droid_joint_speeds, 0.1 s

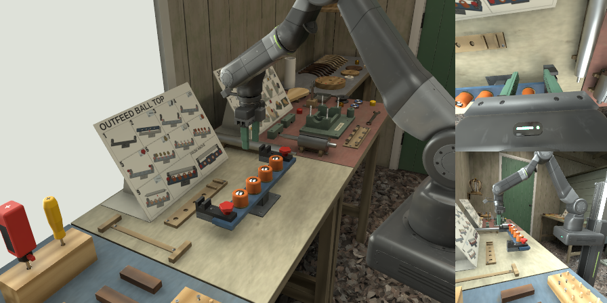R joints -4 51 73 0 56 -10, 637 -25 125, -1 1 -100, 23 -97 -1, 52. Torso joints 502. Base. Camera -100 785 633, 65 -62 -44, -71 -70 -4

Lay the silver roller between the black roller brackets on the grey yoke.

[0.28, 0.37, -0.64, 0.00, 0.27, -0.28, 0.52, 0.000, 0.000, 0.000, 0.00]
